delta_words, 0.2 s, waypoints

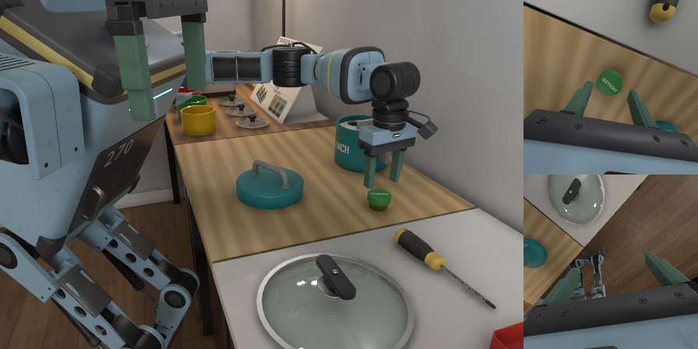R -94 90 396, 0 100 0, -26 0 -97, 110. L 252 366 743, 0 100 1, -91 0 -43, 60. Base. Camera 438, -1 43 90, 100 2 0

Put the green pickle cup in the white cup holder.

R right 0 L down 3 away 1 ccw 1 open 8 B500500500
